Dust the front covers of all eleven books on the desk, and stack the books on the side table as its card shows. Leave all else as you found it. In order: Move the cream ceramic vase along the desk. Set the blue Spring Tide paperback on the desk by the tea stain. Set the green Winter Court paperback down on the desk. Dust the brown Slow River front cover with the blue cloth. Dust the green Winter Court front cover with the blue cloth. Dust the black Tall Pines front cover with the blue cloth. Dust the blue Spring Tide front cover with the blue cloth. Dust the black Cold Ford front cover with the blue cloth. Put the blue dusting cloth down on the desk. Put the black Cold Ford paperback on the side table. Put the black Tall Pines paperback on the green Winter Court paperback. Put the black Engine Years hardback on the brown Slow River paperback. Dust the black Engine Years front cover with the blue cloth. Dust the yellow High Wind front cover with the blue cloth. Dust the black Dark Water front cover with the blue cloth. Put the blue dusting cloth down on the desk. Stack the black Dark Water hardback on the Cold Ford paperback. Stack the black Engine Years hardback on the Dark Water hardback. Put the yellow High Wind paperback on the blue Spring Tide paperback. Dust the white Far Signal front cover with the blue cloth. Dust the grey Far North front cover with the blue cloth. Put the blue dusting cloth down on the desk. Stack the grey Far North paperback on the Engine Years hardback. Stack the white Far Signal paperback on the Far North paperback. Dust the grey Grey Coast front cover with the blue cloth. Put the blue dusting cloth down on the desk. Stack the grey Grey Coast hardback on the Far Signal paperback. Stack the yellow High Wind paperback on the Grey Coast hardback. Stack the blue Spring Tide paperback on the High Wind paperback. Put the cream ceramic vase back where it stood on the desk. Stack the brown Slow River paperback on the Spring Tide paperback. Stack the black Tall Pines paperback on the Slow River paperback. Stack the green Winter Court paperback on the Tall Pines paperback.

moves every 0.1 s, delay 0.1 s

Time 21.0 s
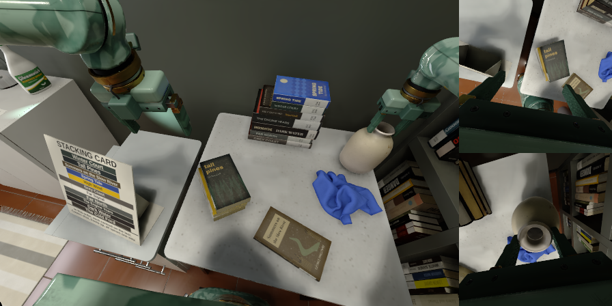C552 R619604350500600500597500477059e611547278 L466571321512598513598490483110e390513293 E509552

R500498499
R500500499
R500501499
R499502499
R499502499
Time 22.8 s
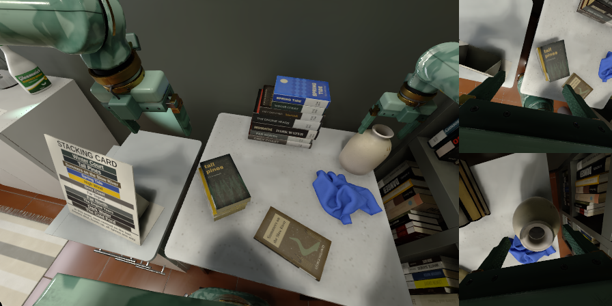C552 R620606350500600500597500477110e611549278 L466571321512598513598490483110e390513293 E509552

R500500499
hold
R500495499
R500487500
R500477500
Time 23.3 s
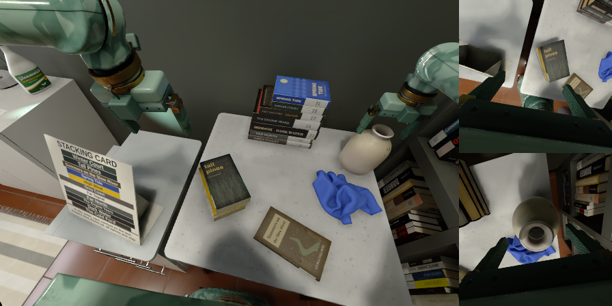C552 R620606350500600500597500477110e611548278 L466571321512598513598490483110e390513293 E509552

R500468500500500500497
R496464501501500500500 L500498502
R491463504501500500491 L501495506
R480467509503499501500 L503490514501499499500
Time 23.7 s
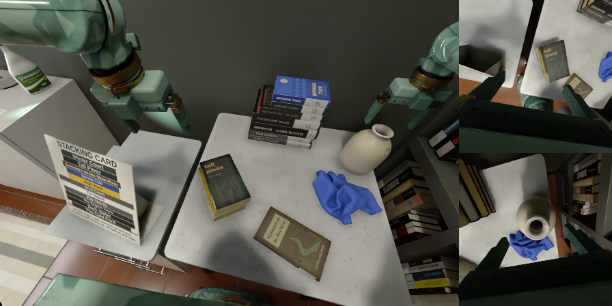C552 R619594350500600501597500477107e612543278 L466571322512598513598490483110e390513293 E509552

R468471515505497501490 L505484524501499498500
R460473519507496501500 L506480530501499497500
R456472521507496502490 L507479533501498497500
R455473521507497502500 L507478534501498498500
